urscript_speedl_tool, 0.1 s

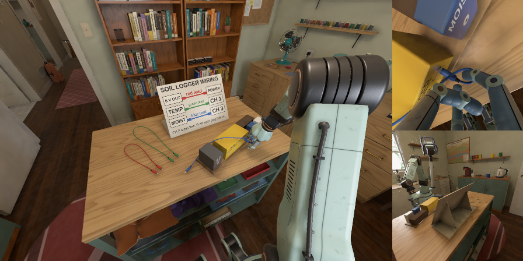R 286 564 537, -22 95 24, 62 33 -71, 28, tips 0 28 102, 16 8 146, -17 9 146. Base. Camera 1413, 0 66 75, 100 0 0

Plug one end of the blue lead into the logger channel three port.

speedl(in_tool([0.006, 0.002, -0.013, 0.00, 0.00, 0.00]), a=5)
rq_move(204)
set_thumb([0.000, 0.000, 0.000])
set_index([0.000, 0.000, 0.000])
set_middle([0.000, 0.000, 0.000])
set_base([0.000, 0.000, 0.00])
